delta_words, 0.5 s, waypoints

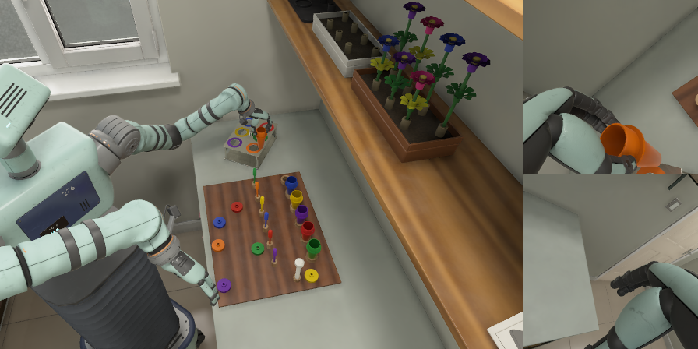R -134 733 343, 0 100 0, 83 0 -55, 81, tips 13 -10 103, 18 89 104, 3 90 105. L 5 901 1047, 0 100 -1, -91 0 -42, 31, tips 13 -17 104, 18 -60 105, 4 -61 105. Base. Camera 1096, 1 74 67, 100 -1 0

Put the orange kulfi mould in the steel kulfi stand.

R right 0 tipaway 0 L left 30 down 19 away 28 ccw 4 close 14t501489498i500508498m500503499 B500500500
